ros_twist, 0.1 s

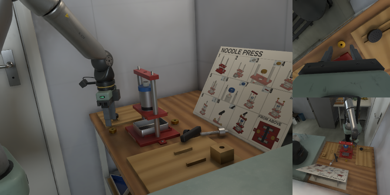R 468 -28 55, 0 0 -100, 76 65 0, 56. Base. Camera 10 -795 395, 61 73 -29, 74 -66 -10

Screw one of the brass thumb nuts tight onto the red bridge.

twist: {linear: {x: -0.001, y: 0.003, z: -0.113}, angular: {x: 0.00, y: 0.00, z: 0.00}}
gripper: {position: 0.056}
cmd_vel: {linear: {x: 0.000, y: 0.000}, angular: {z: 0.00}}
